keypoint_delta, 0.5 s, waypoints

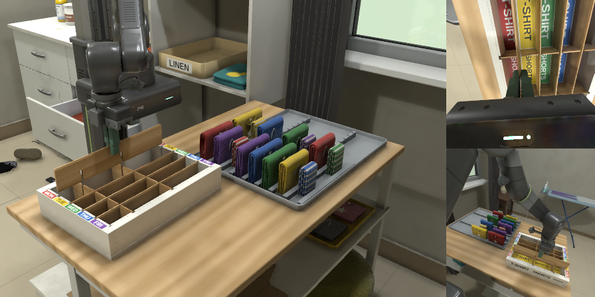R -265 510 997, -1 100 0, 78 0 -62, 3. Base. Camera 638, 0 45 89, 100 -1 0

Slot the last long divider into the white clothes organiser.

R501514500503499497496499502 B500500500
